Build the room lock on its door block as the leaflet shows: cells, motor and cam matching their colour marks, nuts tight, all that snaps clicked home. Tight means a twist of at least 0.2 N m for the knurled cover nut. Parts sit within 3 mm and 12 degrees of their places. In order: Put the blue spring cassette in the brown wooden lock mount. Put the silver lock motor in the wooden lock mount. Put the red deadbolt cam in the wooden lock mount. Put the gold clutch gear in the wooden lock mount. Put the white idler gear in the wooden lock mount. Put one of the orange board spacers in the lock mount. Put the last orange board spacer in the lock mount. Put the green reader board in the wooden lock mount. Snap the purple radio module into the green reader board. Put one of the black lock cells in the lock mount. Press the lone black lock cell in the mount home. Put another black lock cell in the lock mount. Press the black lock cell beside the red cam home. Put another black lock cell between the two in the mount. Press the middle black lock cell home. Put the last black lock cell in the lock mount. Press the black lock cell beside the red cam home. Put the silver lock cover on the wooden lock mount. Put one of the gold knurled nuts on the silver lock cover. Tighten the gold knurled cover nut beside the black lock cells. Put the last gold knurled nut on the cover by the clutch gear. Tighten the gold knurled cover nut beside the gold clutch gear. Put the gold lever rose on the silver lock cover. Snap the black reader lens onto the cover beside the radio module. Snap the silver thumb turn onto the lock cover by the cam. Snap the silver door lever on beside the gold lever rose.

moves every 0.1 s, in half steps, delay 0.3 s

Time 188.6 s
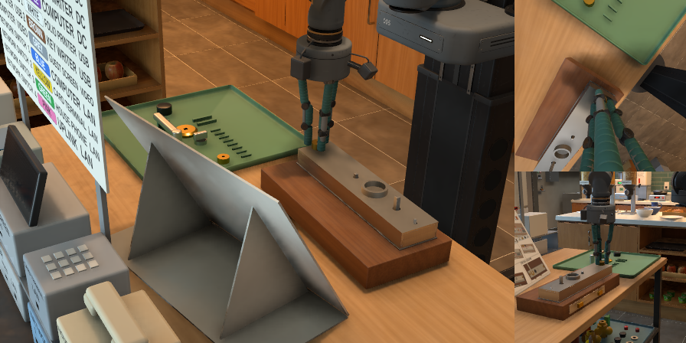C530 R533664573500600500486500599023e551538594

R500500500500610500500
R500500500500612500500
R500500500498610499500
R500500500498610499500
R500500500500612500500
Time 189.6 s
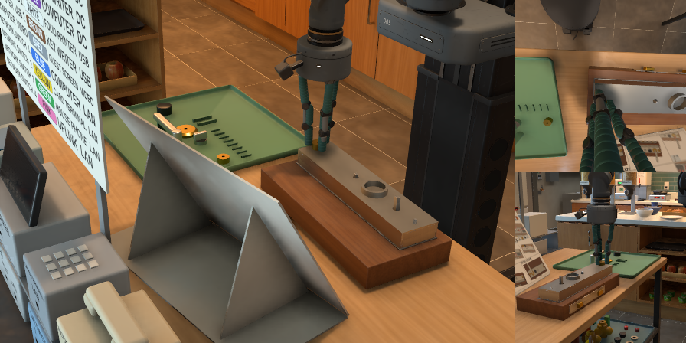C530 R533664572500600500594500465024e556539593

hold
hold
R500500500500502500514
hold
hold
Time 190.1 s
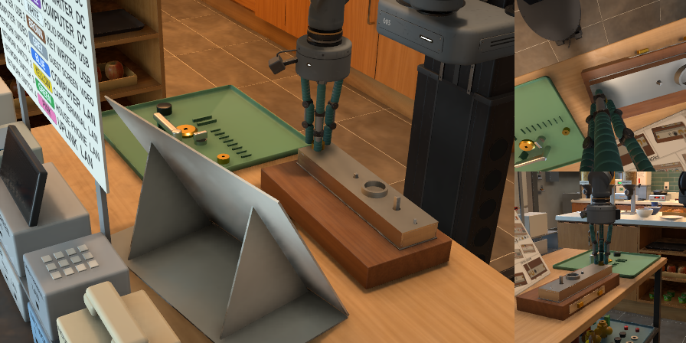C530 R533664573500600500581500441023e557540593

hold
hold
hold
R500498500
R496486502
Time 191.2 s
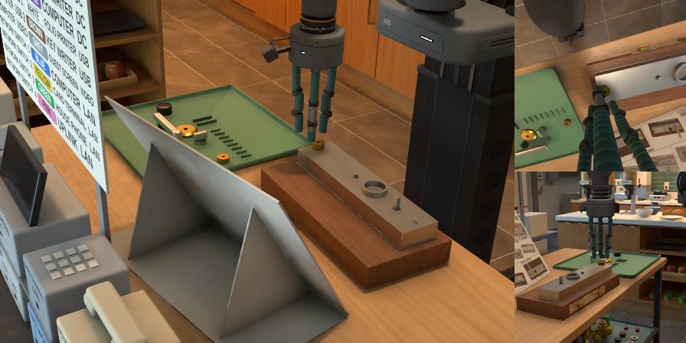C530 R528658575499600500586500449037e557537597

R406504539500434500500
R408516540500434500500
R414530537500436500500
R425552531499442502500
R440568524499452502500
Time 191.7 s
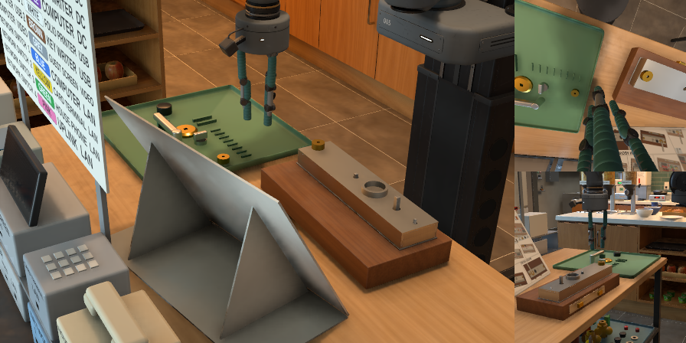C530 R503656585501600500600499503037e540539605

R461572514499468502500
R480564506499486502500
R494548501
R498532499
R501516498
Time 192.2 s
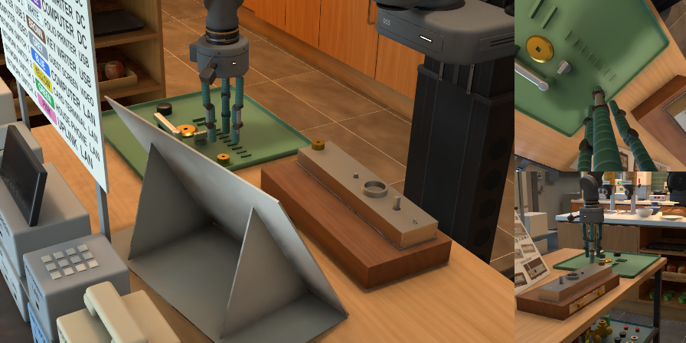C530 R487672592502600501590498544037e521552608

R500504500499500502500
R500500500
hold
hold
R501510498
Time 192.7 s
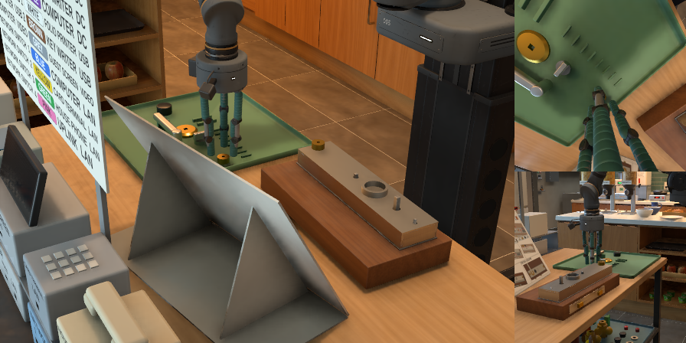C530 R486678592500600500589500545037e518557607

R503520499
R502522501
R500518500
R500510500
hold
R500500500
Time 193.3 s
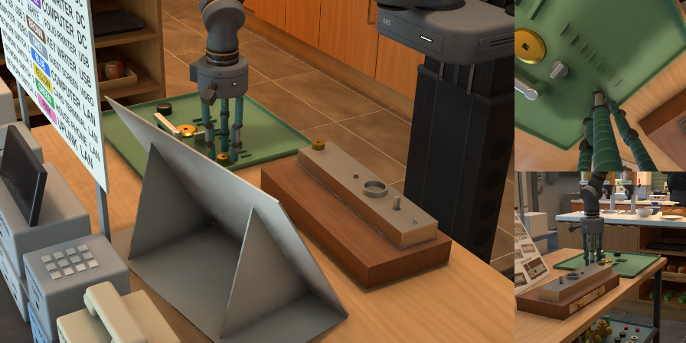C530 R486682592500600500589500545037e517559606

hold
hold
R500500500500500500476
hold
hold
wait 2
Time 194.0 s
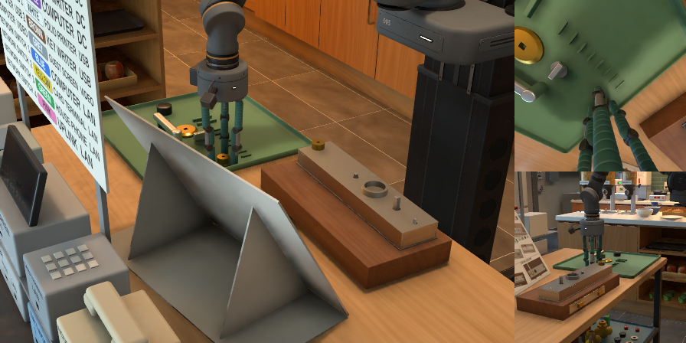C530 R486683592500600500589500545037e516560606

hold
hold
hold
hold
hold
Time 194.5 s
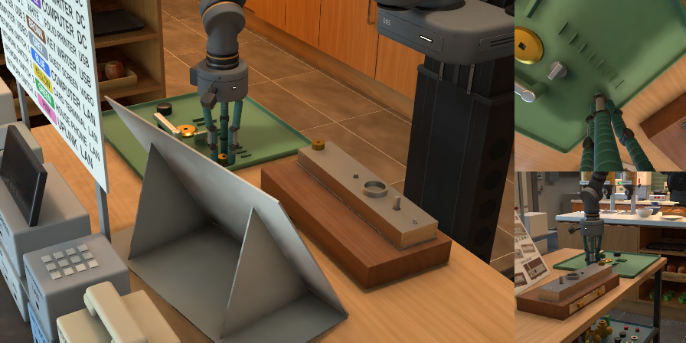C530 R486683592500600500589500545024e516560606

R500490500
R500474500
R502452501500484500500
R504428498500458500500
R512412488501436498500
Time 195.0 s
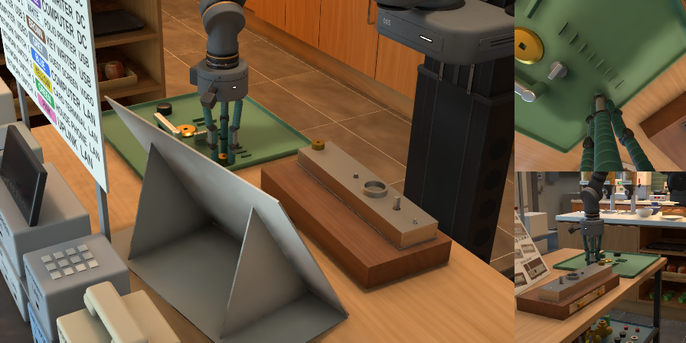C530 R486682592500600500589500545023e516559606

R525404475503416499500
R540416459503404499500
R553438444501402498500
R561460434501396498500
R562478433501396498500
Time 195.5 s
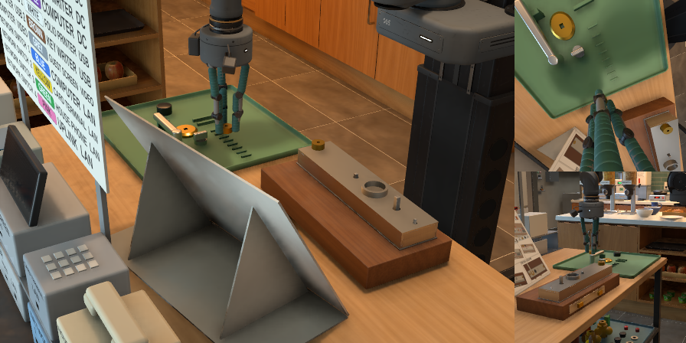C530 R489662589499600500560501580023e526545609

R562490430501398498500
R561498434501398498500
R559500435501398498500
R559500435500396500500
R558500437498398499500
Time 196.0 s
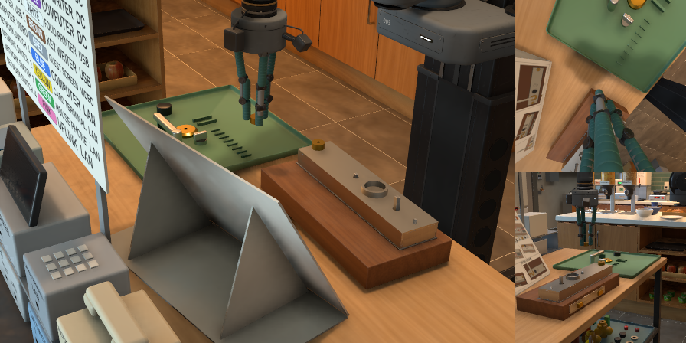C530 R505651572499600500467500594023e538539603

R559500438499398497500
R559498438501398498500
R559498435500398500500
R559500435500398500500
R562500433500396500500
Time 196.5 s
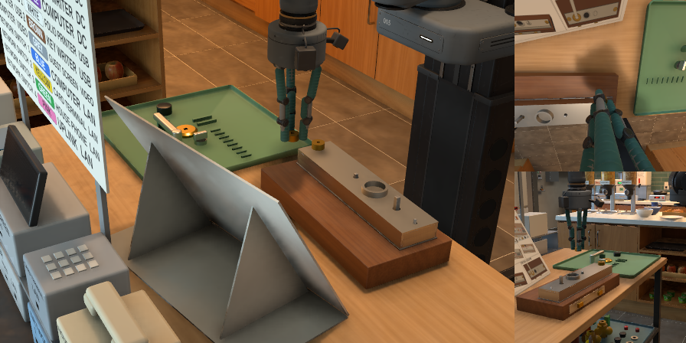C530 R521652555500600500403500524023e546541593

R563500431500398500500
R565500429498398499500
R569500425498396499500
R573500423500400500500
R575504419499406502500
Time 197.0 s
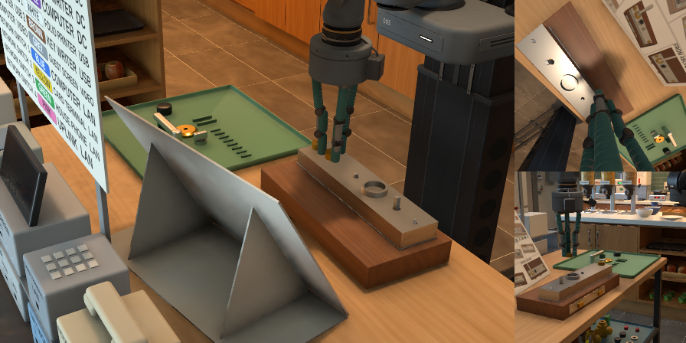C530 R538651536500600501427500432023e555545583

R572510420497418501500
R566518428498440499500
R554528439498472499500
R536532456
R518530478
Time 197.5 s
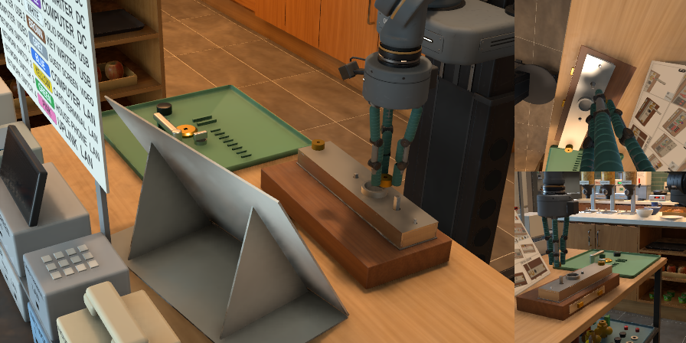C530 R559652515500600501509501400023e567556569

R504520493
R498508499
hold
hold
R500500500
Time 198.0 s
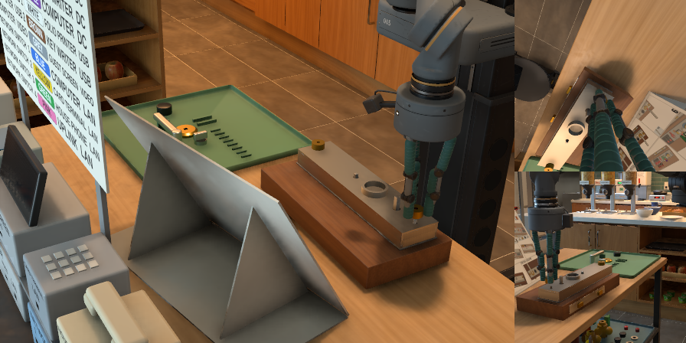C530 R568660506500600500521500402023e573567561

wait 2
R504508505
R509516508
R506516506
R502512501
R500508500
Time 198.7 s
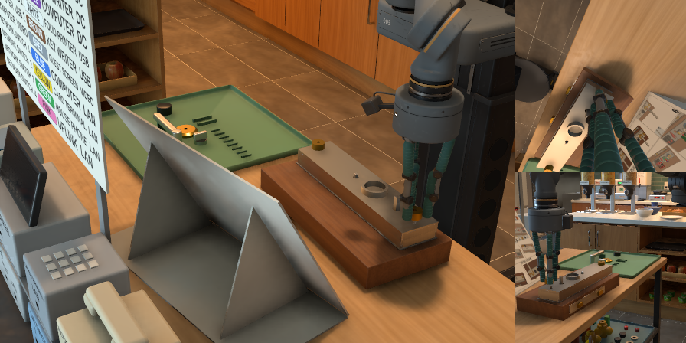C530 R568661506501600500521500402023e573567561

R502504501
hold
hold
R502504501500548500500
R502504501500598500500
R502504501500616500500
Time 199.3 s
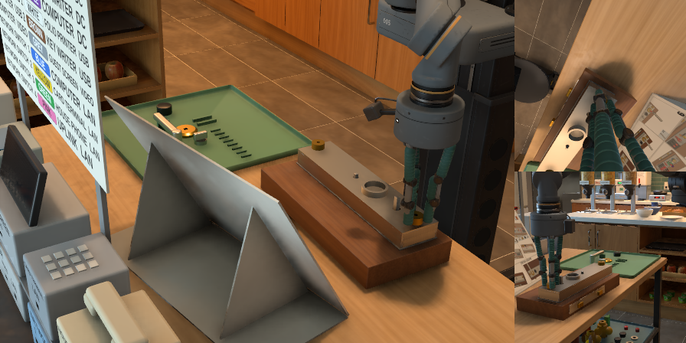C530 R568663507500600500521500402023e573567561

R502504501500616500500
R500504500498618499500
R500504500498616499500
R499504502499616497500e508492495
R499504502499618497500
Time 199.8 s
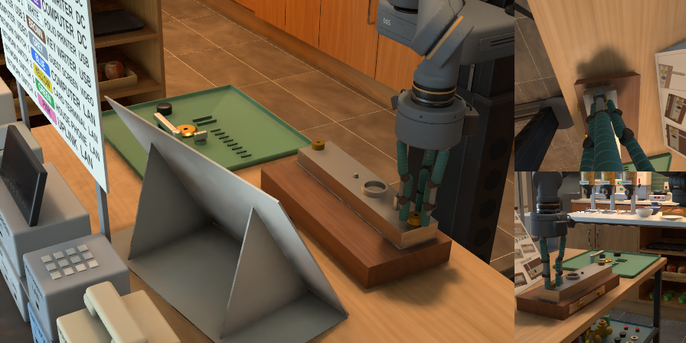C530 R568663507500600500444500417023e574566561

R499504502500618500500
R499502502500616500500
R499502502498618499500
R501502503498620499500
R501502503499618497500
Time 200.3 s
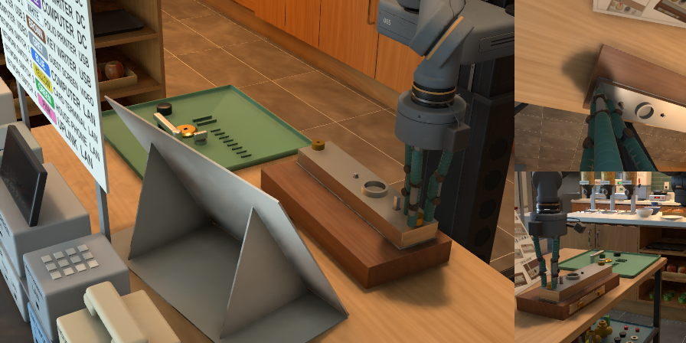C530 R568663506500600500401500513023e576565560

R501502503499616497500
R501502503498618499500
R501502503500616500500
R501502503501616498500
R501502503499618497500
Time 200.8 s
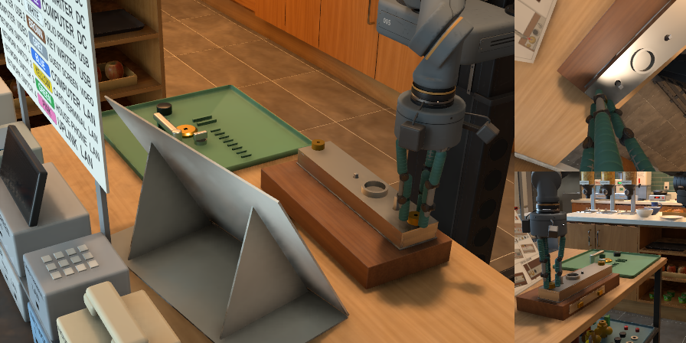C530 R568663506500600500469500595023e578565559

R501502503498618499500
R501502503500618500500
R501502503501618498500
R501502503500610500500
R502502501500568500500
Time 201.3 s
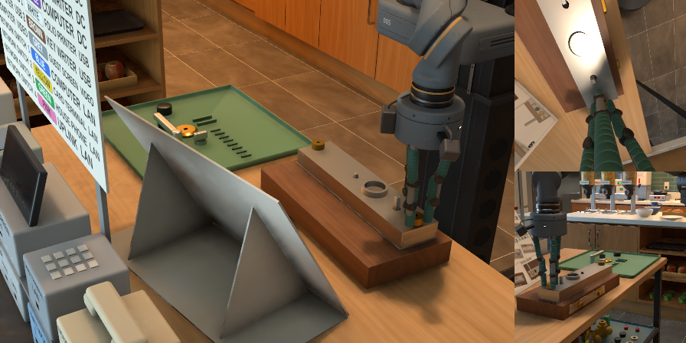C530 R568663506500600500571500571023e580565559

hold
hold
hold
R502502501500452500510
R502502501500402500508
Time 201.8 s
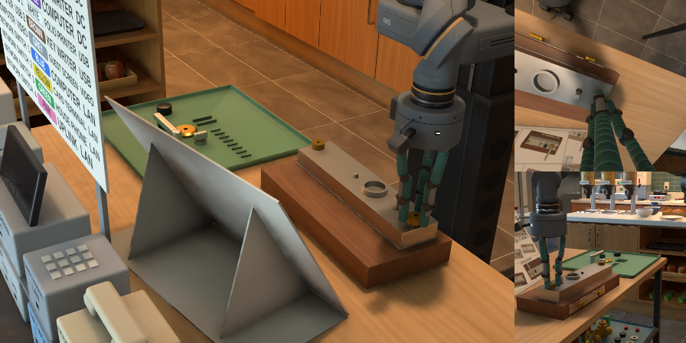C530 R568664507500600500600500503023e581566559

R502502501500384500500
R498498499500382500500
R498498499502386501500
R498500499502386501500
R500500500500384500500
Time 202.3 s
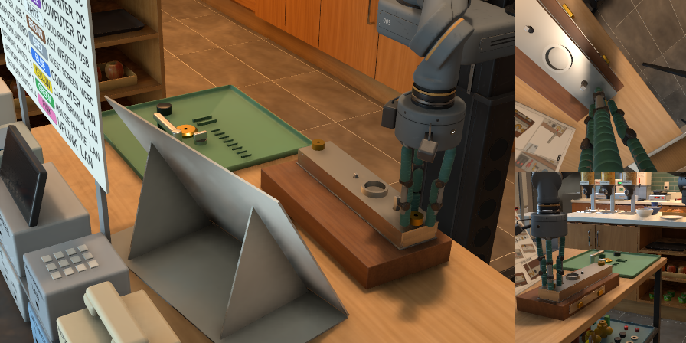C530 R569664507500600500581500559031e580565559

R500500500500384500500
R500500500500384500500
R500500500503384499500
R500500500503386499500
R500500500500384500500
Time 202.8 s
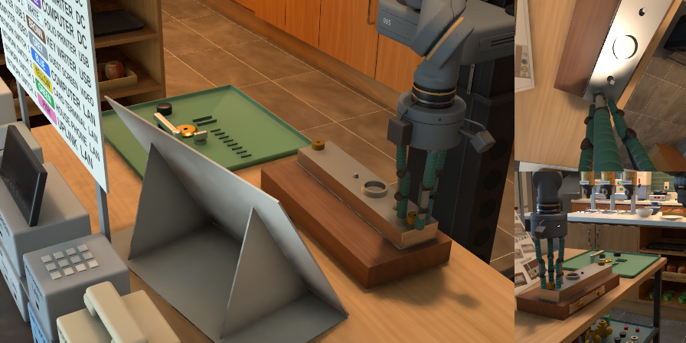C530 R568664507499600500484500599031e578564559

R499500502500384500500
R499500502500386500500
R500500500500386500500
R501500498502384501500
R500500500502386501500
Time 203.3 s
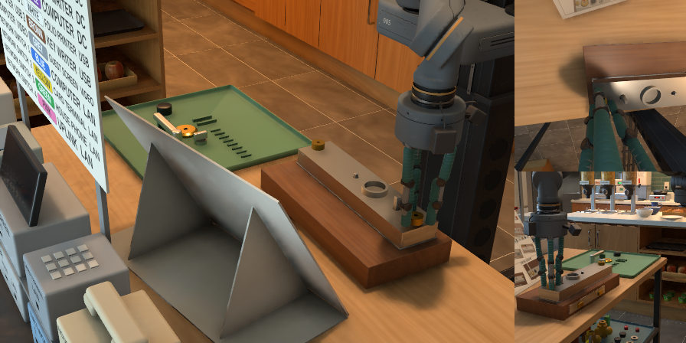C530 R568664507500600500404500528031e576565560

R500500500502384501500
R500500500502384501500
R500500500502384501500
R500500500500384500500
R500500500500392500500
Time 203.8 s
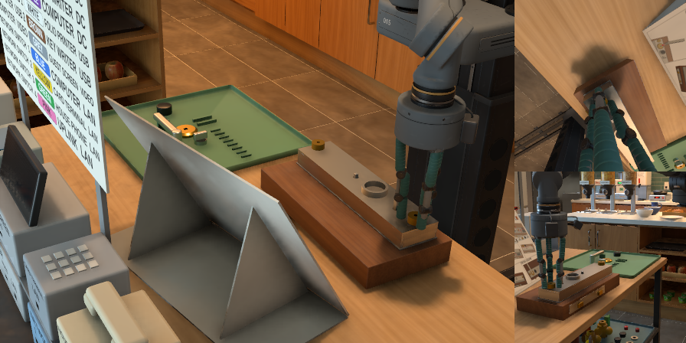C530 R568664507500600500431500427031e574566561

R499500502500432500500
R500500500
hold
hold
R500500500500550500490
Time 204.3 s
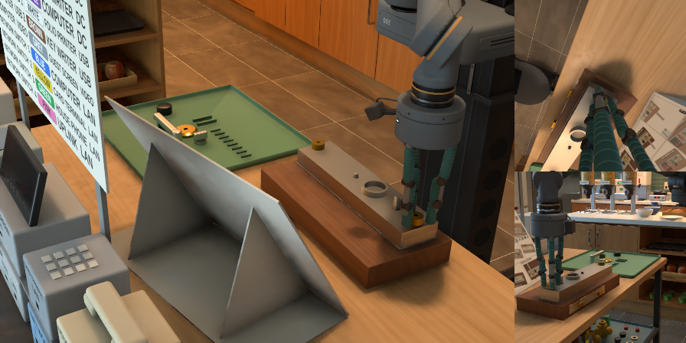C530 R568664507500600500520500402031e573567561

R500500500500598500500
R500500500500614500500
R501500498500616500500
R501500503499618497500
R502500501499616497500
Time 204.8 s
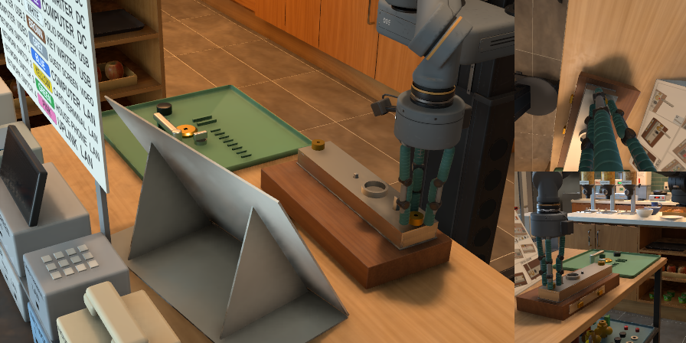C530 R568664507500600500485500401027e573567561

R502500501501616498496
R502500501500618500500e514492497
R502500501498614499500
R502502501498616499500
R502500501498616499500
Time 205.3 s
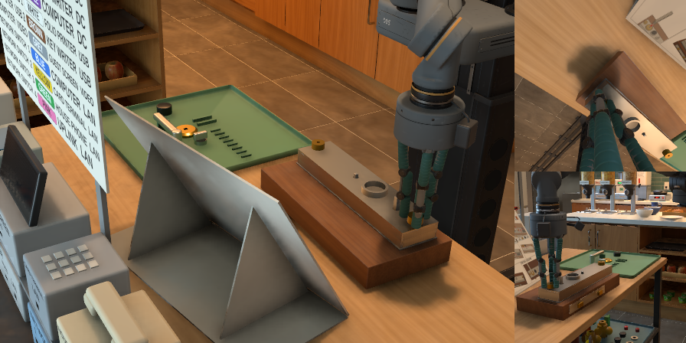C530 R568664506500600500404500471024e574566560

R502500501498616499500
R502500501500614500500
R500500500500616500500
R500500500498616499500
R500500500498616499500
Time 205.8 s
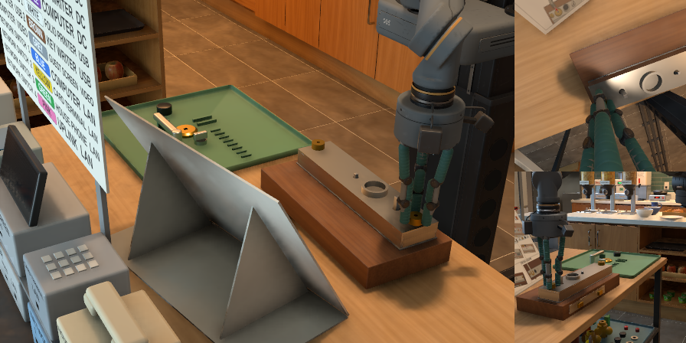C530 R568664507500600500431500572024e577565560

R500500500498616499500
R500500500498618499500
R500500500500616500500
R500500500500616500500
R500500500498616499500
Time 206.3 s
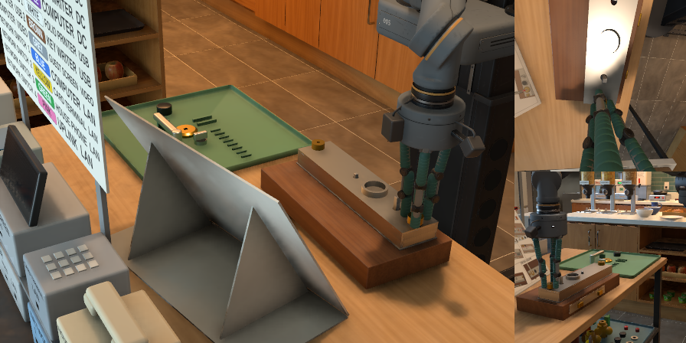C530 R568664507500600500534500594024e579565559

R500500500498608499500
R499500502500566500500
R499500502500522500500
R499500502500504500500
hold
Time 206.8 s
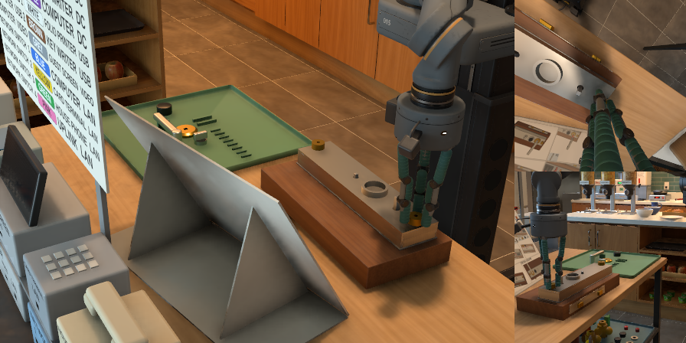C530 R568664507500600500599500513024e581566559

hold
R500500500502450501510
R500500500502400501507
R500500500500384500500
R500500500500384500500
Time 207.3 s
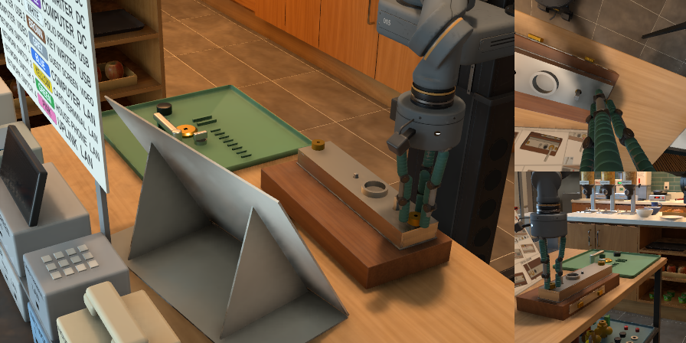C530 R568664507500600500600500503024e581566559

R500500500500384500500
R500500500500384500500
R500500500502384501500
R500500500502386501500
R500500500500386500500
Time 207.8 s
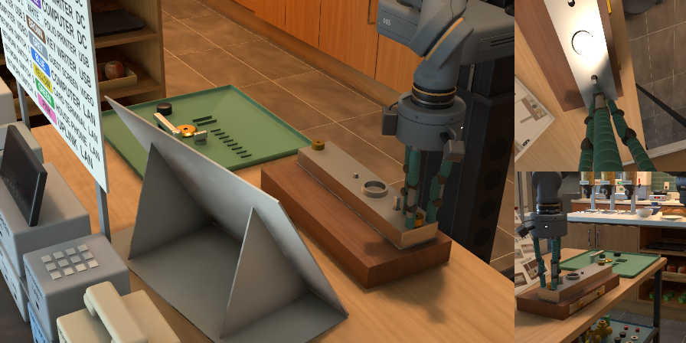C530 R568664507500600500548500588031e579565559

R500500500500384500500
R500500500503384499500
R500500500503384499500
R500500500500384500500
R500500500500384500500
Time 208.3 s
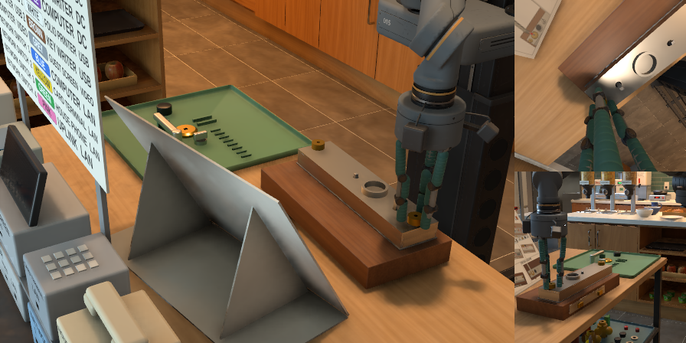C530 R568664507499600500443500582031e577565560

R500498500500384500500
R500500500502382501500
R500500500502384501500
R500500500500386500500
R502500501500384500500
